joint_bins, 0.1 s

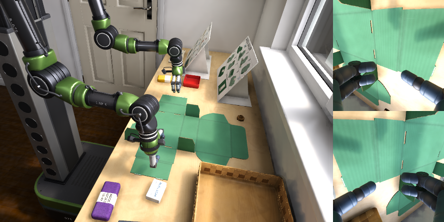R joints 7 5 87 -8 -81 -96, 533 -222 74, 15 51 -85, -9 86 50, 40, tips 0 -29 130, 12 28 131, -12 28 131. L joints 5 5 88 -9 -82 -94, 531 209 73, 15 -50 -85, 9 87 -49, 40, tips 0 29 130, 12 -28 130, -12 -28 130. Torso joints 680. Base. Camera 650 -796 698, -14 79 -60, 98 21 5

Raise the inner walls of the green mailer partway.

135 127 122 129 136 122 81 128 128 128 128 128 128 128 128 128 135 127 122 129 136 122 81 128 128 128 128 128 128 128 128 128 128 128 128 128
